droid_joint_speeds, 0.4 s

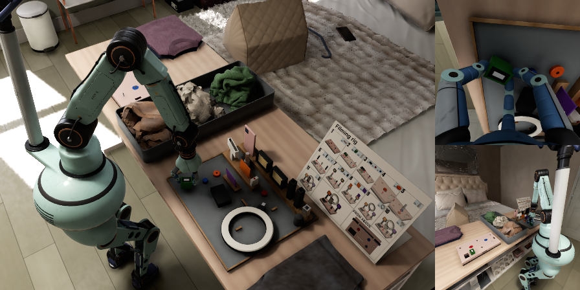R joints 57 26 129 21 21 -30, 185 -319 854, 1 -1 -100, 69 -72 2, 34, tips 0 -44 147, 13 11 150, -11 10 149. Torso joints 266. Base. Camera -498 -999 2098, 53 42 -74, 62 -78 -1

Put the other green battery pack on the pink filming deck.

[-0.02, -0.52, -0.01, -0.31, 0.52, 0.34, 0.86, 0.000, 0.000, 0.000, 0.000, 0.000, 0.000, 0.000, 0.000, 0.000, 0.000, 0.000, 0.000, 0.000]
